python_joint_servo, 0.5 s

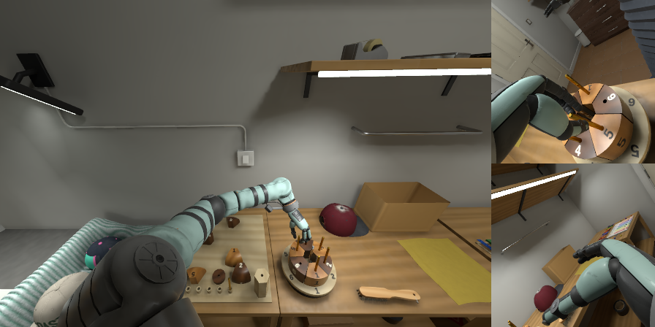R joints -33 25 9 127 120 -29 11, 320 -273 1075, 49 87 -2, 87 -49 6, 81, tips 13 -10 103, 18 89 104, 3 90 105. L joints 46 46 -40 66 133 -93 -52, 493 230 976, -4 -11 -99, 5 99 -11, 16, tips 12 -24 104, 17 -51 105, 3 -53 105. Torso joints 379. Base. Head 46 28. Camera 65 66 1538, 60 64 -48, 72 -69 -1
right.servo_j([-0.574, 0.435, 0.158, 2.215, 2.088, -0.501, 0.197])
right.gripper.move(0.081)
right.move_thumb(0.013, -0.010, 0.103)
right.move_index(0.018, 0.089, 0.104)
right.move_middle(0.003, 0.090, 0.105)
left.servo_j([0.798, 0.802, -0.702, 1.152, 2.318, -1.624, -0.899])
left.gripper.move(0.016)
left.move_thumb(0.012, -0.024, 0.104)
left.move_index(0.017, -0.051, 0.105)
left.move_middle(0.003, -0.053, 0.105)
torso.move(0.379)
base.move(0.000, 0.000, 0.000)
head.move(0.809, 0.489)

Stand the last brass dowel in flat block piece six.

right.servo_j([-0.577, 0.434, 0.159, 2.218, 2.088, -0.501, 0.196])
left.servo_j([0.691, 0.982, -0.655, 1.463, 2.326, -1.565, -0.776])
left.gripper.move(0.022)
left.move_thumb(0.012, -0.022, 0.104)
left.move_index(0.017, -0.056, 0.105)
left.move_middle(0.003, -0.057, 0.105)
head.move(0.808, 0.488)
